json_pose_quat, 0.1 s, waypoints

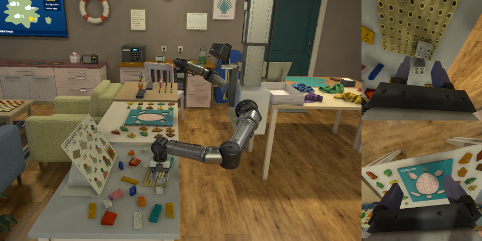R 420 -420 293, 0 0 -100, 0 100 0, 94. L 525 499 54, 1 0 -100, -100 4 -1, 48. Base. Camera 458 1737 832, -2 -93 -36, -100 1 2
{"right": {"position": [0.420, -0.420, 0.293], "rotation": [0.001, 0.000, 1.000, 0.000], "gripper": 0.094}, "left": {"position": [0.525, 0.499, 0.054], "rotation": [0.003, -0.694, 0.720, -0.001], "gripper": 0.048}, "base": [0.000, 0.000, 0.000]}

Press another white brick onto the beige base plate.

{"right": {"position": [0.420, -0.419, 0.292]}, "left": {"position": [0.525, 0.541, 0.045], "rotation": [0.000, -0.744, 0.668, 0.000]}}
